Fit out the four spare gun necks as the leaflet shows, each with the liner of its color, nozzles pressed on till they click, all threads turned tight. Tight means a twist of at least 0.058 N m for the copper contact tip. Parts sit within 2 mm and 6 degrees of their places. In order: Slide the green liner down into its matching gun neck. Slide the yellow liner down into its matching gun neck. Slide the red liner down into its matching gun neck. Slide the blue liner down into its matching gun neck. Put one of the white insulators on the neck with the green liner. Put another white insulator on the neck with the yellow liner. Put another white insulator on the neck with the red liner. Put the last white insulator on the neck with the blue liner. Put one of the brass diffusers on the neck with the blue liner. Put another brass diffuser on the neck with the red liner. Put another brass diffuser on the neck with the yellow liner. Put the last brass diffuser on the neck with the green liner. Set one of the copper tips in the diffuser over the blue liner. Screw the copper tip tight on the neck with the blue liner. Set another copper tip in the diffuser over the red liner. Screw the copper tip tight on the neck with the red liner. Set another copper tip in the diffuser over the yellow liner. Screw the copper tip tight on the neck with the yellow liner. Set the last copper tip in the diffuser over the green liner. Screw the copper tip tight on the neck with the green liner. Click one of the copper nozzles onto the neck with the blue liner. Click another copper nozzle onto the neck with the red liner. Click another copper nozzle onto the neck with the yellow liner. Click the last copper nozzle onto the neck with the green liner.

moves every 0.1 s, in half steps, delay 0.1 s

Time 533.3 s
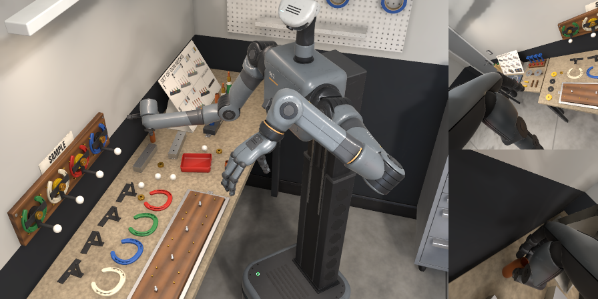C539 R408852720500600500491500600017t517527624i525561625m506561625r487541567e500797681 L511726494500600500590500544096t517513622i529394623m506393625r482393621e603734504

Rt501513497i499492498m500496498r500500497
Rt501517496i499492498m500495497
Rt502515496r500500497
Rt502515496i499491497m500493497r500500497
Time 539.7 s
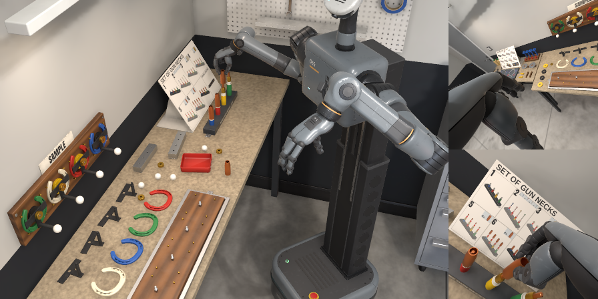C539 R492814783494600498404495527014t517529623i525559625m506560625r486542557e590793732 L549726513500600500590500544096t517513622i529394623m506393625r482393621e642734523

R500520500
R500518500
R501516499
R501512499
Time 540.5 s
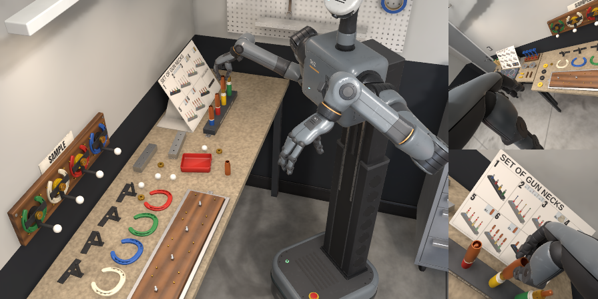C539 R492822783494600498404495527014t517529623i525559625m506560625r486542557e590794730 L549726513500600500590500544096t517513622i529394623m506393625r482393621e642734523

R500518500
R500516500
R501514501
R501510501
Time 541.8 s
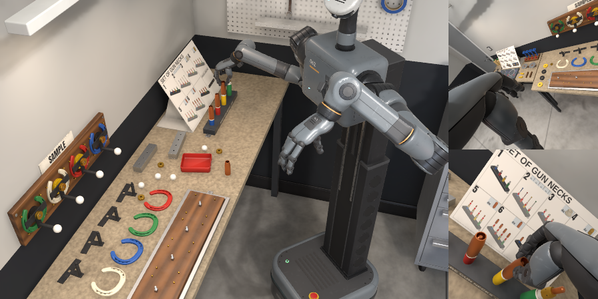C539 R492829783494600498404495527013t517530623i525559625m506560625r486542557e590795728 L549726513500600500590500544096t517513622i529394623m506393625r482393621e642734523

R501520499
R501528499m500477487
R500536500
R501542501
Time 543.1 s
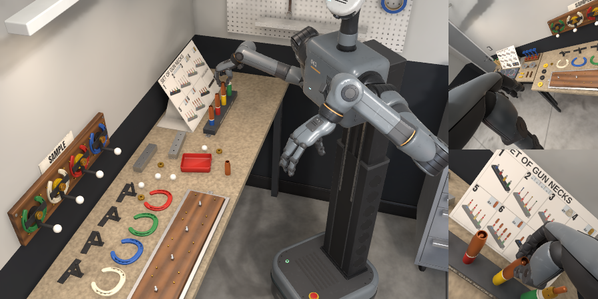C539 R492830783493600499404493527012t517531623i525559625m506560625r486542557e590795727 L550726512500600501590500544096t517513622i529394623m506393625r482393621e642734523

R500496500
R500492500
hold
hold
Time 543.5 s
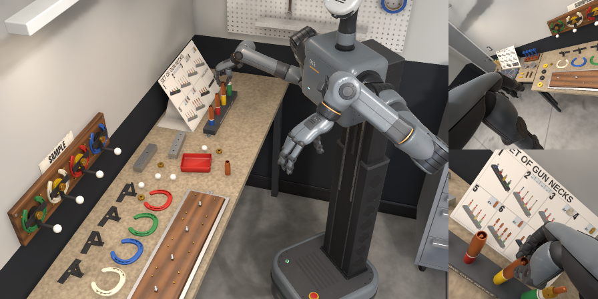C539 R492830783494600498404495527012t517531623i525559625m506560625r486542557e590795728 L549726513500600500590500544096t517513622i529394623m506393625r482393621e642734523

hold
R500496500t503523492i499487495m500488494
R500498500t500499500i500499500m500499500
Ri500501500m500501500
R500500500t500499500i500501500m500502500
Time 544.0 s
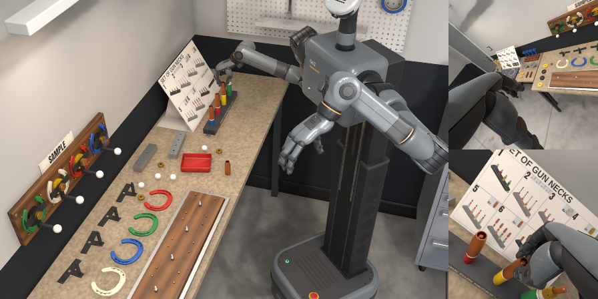C539 R491830783494600498404495527015t517528623i525560626m506560625r486542557e590795728 L549726513500600500590500544096t517513622i529394623m506393625r482393621e642734523

Rt500500499i500502500m500503500
Rt500499500i500502500m500503500
Rt500494500i501511499m500508500r500499504
Rt500493500i501509499m500507499r500498506
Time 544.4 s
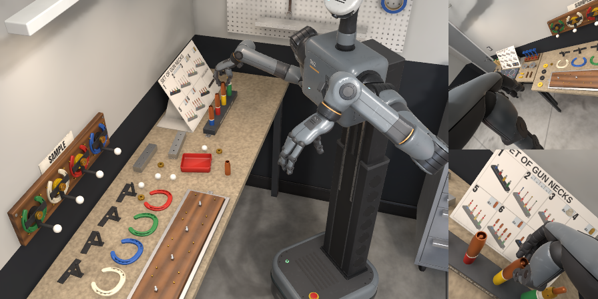C539 R491830783494600498404495527020t516527623i525562625m506564625r486542557e590795728 L549726513500600500590500544096t517513622i529394623m506393625r482393621e642734523

Rt500496500r500498507
Rt500500501i500501500r500499505
R500498500m500501500r500500504
R500480500t500501500
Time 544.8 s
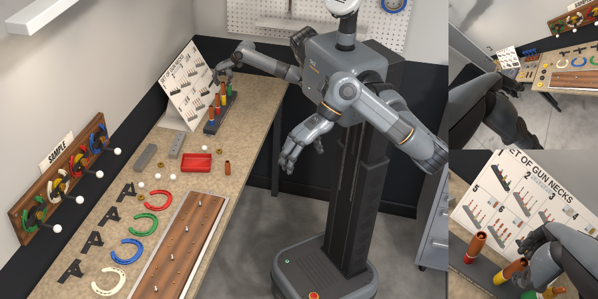C539 R491830783494600498404495527032t516522624i526570625m506570624r487540565e590795728 L549726513500600500590500544096t517513622i529394623m506393625r482393621e642734523

R500462497500498500500
R502460483500486500500
R503466464499476499500
R501478436499472499500e514498496
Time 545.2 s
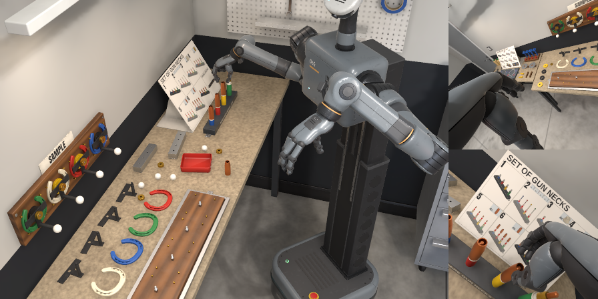C539 R492823780494600498402495521031t516523623i526570625m506571625r487540566e591794730 L549726513500600500590500544096t517513622i529394623m506393625r482393621e642734523

R503494413501470499500e519506482
R504504401501470499500
R504508398499470499500
R501510398499470499500e528494490
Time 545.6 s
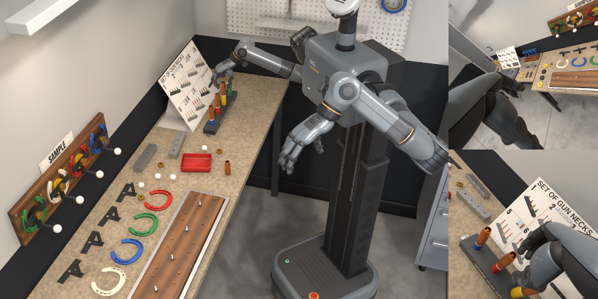C539 R492821761496600497400496499031t516523623i526570625m506571625r487540566e595794727 L549726513500600500590500544096t517513622i529394623m506393625r482393621e642734523

R502512399500472497500e531484504
R505512399499472499500
R504510398500470500500e520488508
R501510398500470500500e515484519
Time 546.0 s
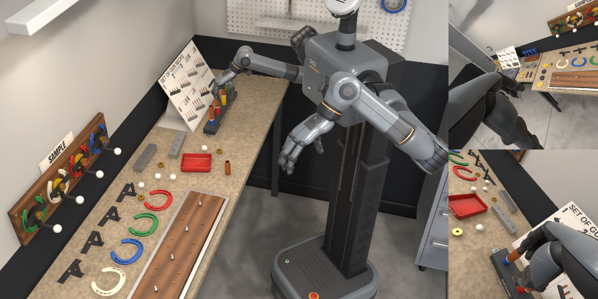C539 R493824739497600497403497477031t516523623i526570625m506571625r487540566e601792726 L549726513500600500590500544096t517513622i529394623m506393625r482393621e642734523

R504510398499470499500
R504510398499470499500
R502510399500472500500
R502510399500472500500
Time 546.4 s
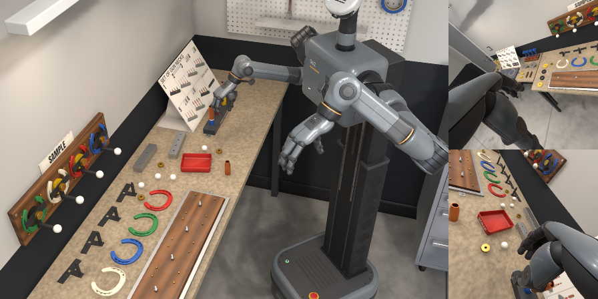C539 R493826716499600497411498455031t516523623i526570625m506571625r487540566e603790728 L549726513500600500590500544096t517513622i529394623m506393625r482393621e642734523

R502510399501470499500
R502510399501470499500
R502510399500472500500
R504510398500472500500e468518487
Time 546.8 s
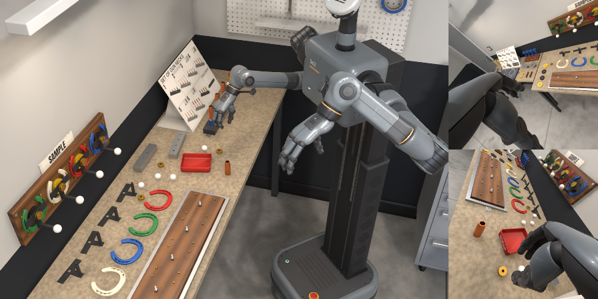C539 R494828694500600499423499437031t516523623i526570625m506571625r487540566e599792727 L549726513500600500590500544096t517513622i529394623m506393625r482393621e642734523

R502512399500470500500e462518485
R502512402500470500500e457518488
R504512406500470500500e454516488
R502518421500472500500
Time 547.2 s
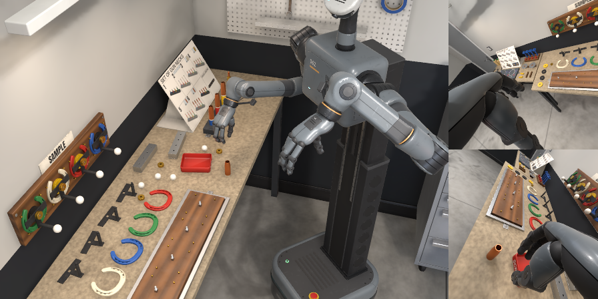C539 R495831672500600499439499421031t516523623i526570625m506571625r487540566e591796725 L549726513500600500590500544096t517513622i529394623m506393625r482393621e642734523

R501524439500472500500
R503528464500478500500
R502530486499486499500
R500520497499492499500
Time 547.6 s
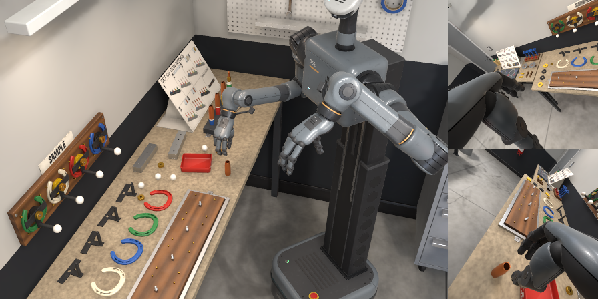C539 R495836660500600500454500411031t516523623i526570625m506571625r487540566e582798724 L549726513500600500590500544096t517513622i529394623m506393625r482393621e642734523

hold
hold
hold
R503516494
R507534490
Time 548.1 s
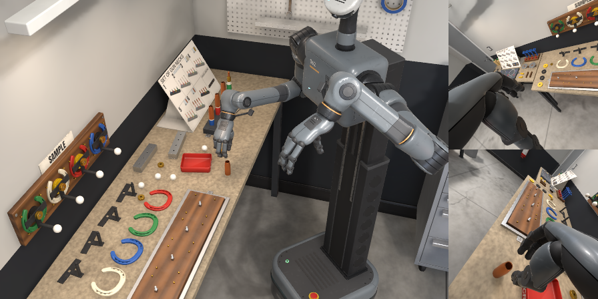C539 R495838660500600500457500410031t516523623i526570625m506571625r487540566e581798724 L549726513500600500590500544096t517513622i529394623m506393625r482393621e642734523

R505546491
R503548497
R501544499
R500534500t500503500i500497500m500497500
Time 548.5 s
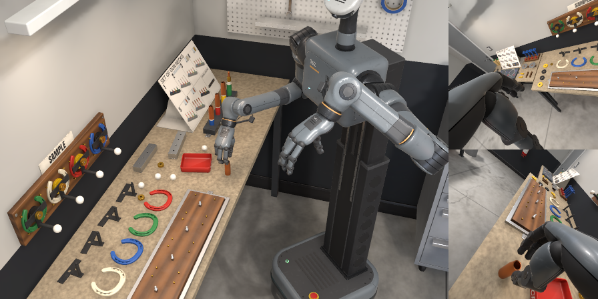C539 R496847659501600500456500410031t516523623i526570625m506571625r487540566e583799723 L549726513500600500590500544096t517513622i529394623m506393625r482393621e642734523

R500520500t500505500i500495500m500495500
R500508500i499495500m500495500
Rt500504500i499495500m500495500
Rt500504500i499495500m500495500
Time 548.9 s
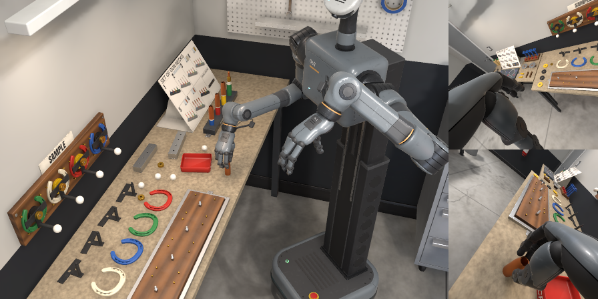C539 R496852658501600500456500410023t517527623i525566625m506566625r487540566e583799722 L549726513500600500590500544096t517513622i529394623m506393625r482393621e642734523

Ri499494500m500495500
Rt500499500i500499500m500495500
Rm500495500
Rt501506499i500495499m500499499
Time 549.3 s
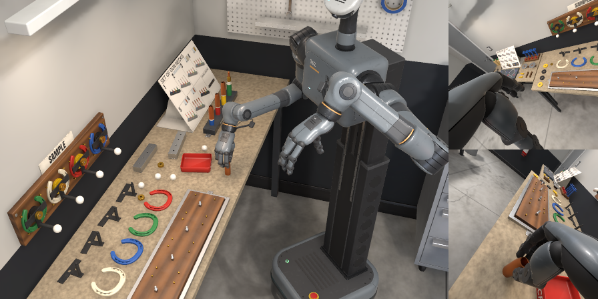C539 R496852658500600500456500410017t516527624i525562625m506561625r487540566e583799722 L549726513500600500590500544096t517513622i529394623m506393625r482393621e642734523

Rt501515497i499491498m500497498r500500498
Rm500497498r500500497
Rt502515496i499491497m500495498r500500497
Rt502516496m500493497r500500497
